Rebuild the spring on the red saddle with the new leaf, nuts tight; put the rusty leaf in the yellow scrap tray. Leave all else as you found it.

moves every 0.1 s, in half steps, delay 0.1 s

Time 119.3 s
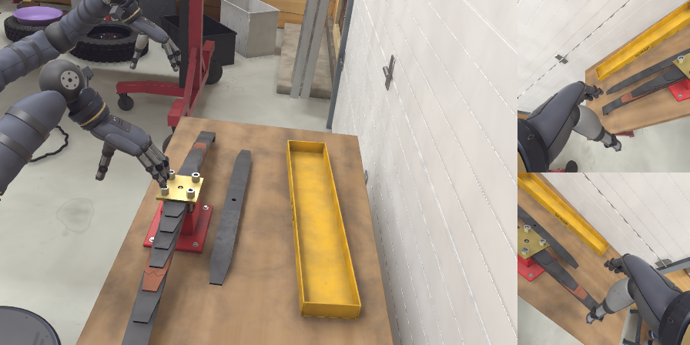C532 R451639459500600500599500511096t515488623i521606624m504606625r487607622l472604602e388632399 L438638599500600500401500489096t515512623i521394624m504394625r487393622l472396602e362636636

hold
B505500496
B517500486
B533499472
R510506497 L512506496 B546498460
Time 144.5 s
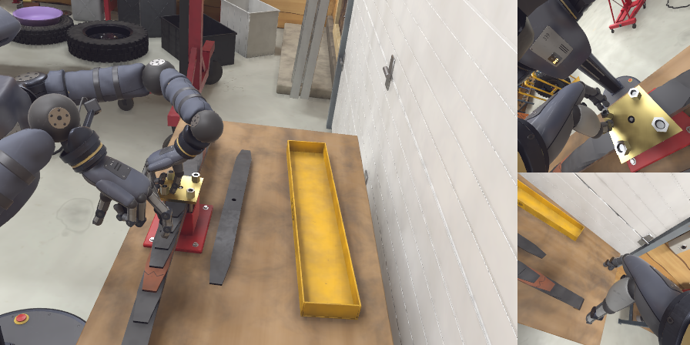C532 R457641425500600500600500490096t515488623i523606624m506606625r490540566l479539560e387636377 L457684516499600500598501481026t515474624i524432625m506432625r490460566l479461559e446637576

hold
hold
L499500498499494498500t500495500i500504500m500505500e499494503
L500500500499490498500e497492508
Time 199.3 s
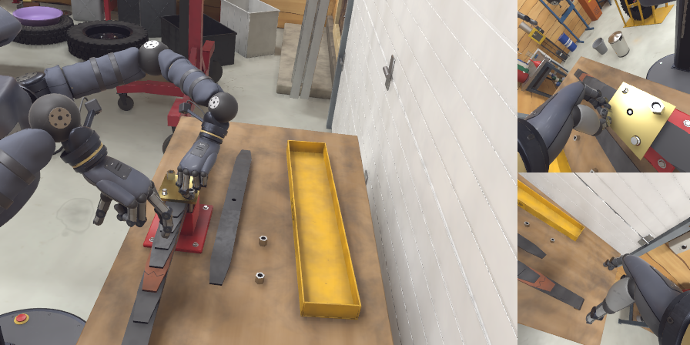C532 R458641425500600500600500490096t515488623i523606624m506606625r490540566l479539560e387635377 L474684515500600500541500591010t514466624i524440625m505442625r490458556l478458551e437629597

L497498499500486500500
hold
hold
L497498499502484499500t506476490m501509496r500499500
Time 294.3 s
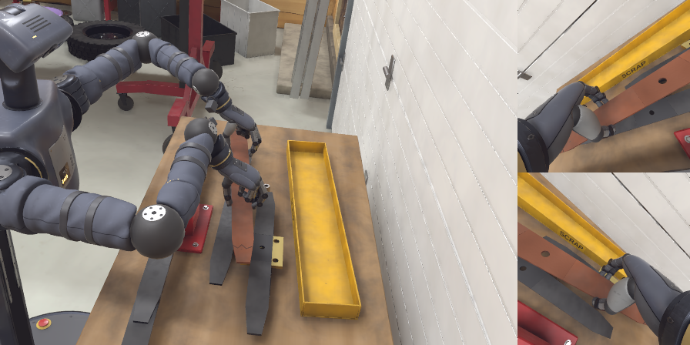C532 R511687510501600503600499504044t515516624i524575625m506575625r490543556l478542551e468647428 L508688573501600496400501496044t516484624i524425625m507425625r490457556l478458551e428638634

R593508502 L600508503e556500460
R594500504501502497500 L600500503501502497500e558500455
R594496504501502497500 L598496504501502497500e558500451
R594496504501504497500 L600496503499502498500e558504446
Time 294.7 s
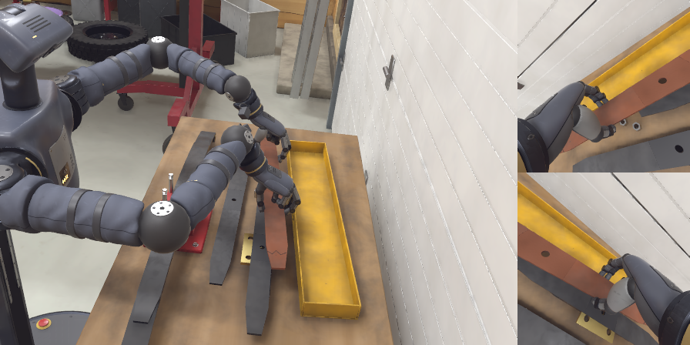C532 R531690511501600503600499502044t515516624i524575625m506575625r490543556l478542551e470648436 L530690574501600497400501498044t516484624i524425625m507425625r490457556l478458551e440638625

R594500504 L600500503499502498500e560508438
R589518504502502499500 L596516503501504497500
R584534502502502499500 L589532504
R569538503501502497500 L573538503
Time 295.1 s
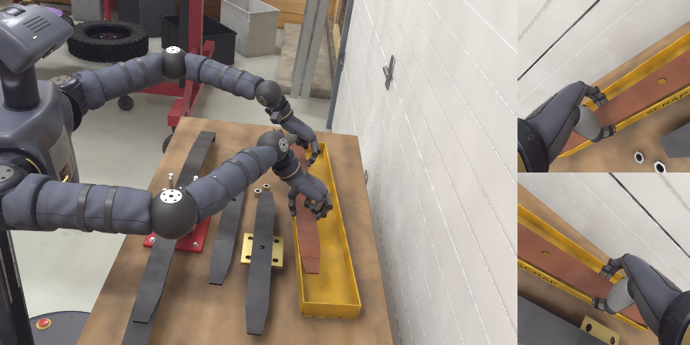C532 R551695512500600504600500500044t515516624i524575625m506575625r490543556l478542551e472651449 L550695575501600496400501500044t516484624i524425625m507425626r490457556l478458551e452643611

R551532503 L555532502
R526518503499502498500 L530518501499500498500
R509502500 L512504501
R498494501501500497500
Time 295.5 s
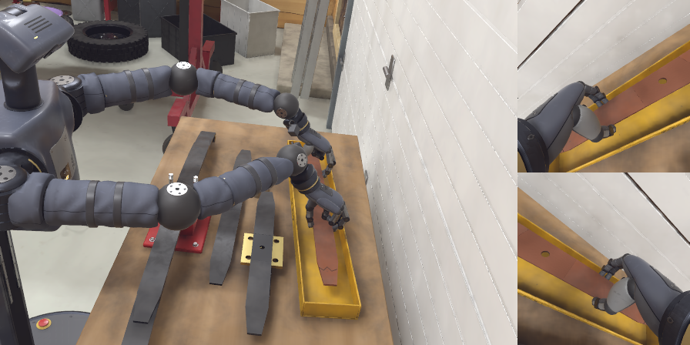C532 R559701512501600503600499499044t515516624i524575625m506575625r490543556l478542551e471654458 L559701575501600496400501500044t516484624i524425625m507425626r490457556l478458551e457648603

hold
R497494499 L497492499t504466491m498518495
hold
hold
Rt502534490
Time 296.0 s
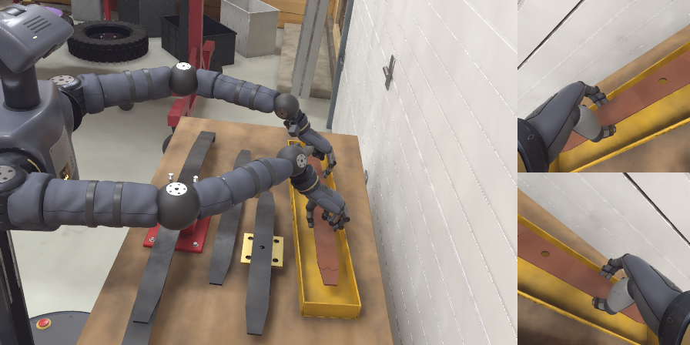C532 R559701512501600503600499499044t515516624i524575625m506575625r490543556l478542551e471654458 L559701575502600496400502500044t516484625i524425625m506425626r490457556l478458551e457648603

R496490500 L496490500
hold
hold
L497492499
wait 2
R496500497 L496500497
